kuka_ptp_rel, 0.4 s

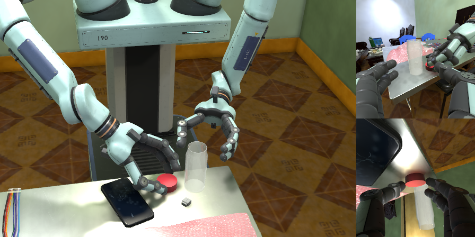R joints 34 73 42 80 -31 30 -158, 749 -85 30, 30 69 -66, -85 51 15, 48, tips 0 -37 177, 15 34 178, -15 34 178. L joints -2 73 -7 115 5 -100 105, 691 27 67, 87 -48 -13, -48 -88 -1, 92, tips 0 58 176, 15 -57 178, -15 -57 178. Torso joints 508. Camera 1669 -293 853, -80 20 -57, 22 97 4

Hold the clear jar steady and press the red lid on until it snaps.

R: PTP_REL {A1 0.01, A2 0.54, A3 -0.05, A4 -0.37, A5 -0.13, A6 -0.06, A7 -0.22}
R: GRIP(14.7)
R: SET_thumb({thumb_x 0.0, thumb_y 18.1, thumb_z -7.5})
R: SET_index({index_x 0.0, index_y -14.2, index_z -5.2})
R: SET_middle({middle_x 0.0, middle_y -12.8, middle_z -5.1})
